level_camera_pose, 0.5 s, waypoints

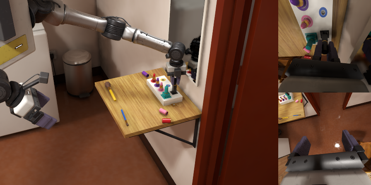R -271 697 866, 62 74 28, 37 4 -93, 94. L 191 1070 1587, 0 100 0, 99 0 14, 17. Base. Camera 2016, 0 58 81, 100 -1 0
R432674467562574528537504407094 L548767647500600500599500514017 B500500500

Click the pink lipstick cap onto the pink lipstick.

L548767647500600500599500514035
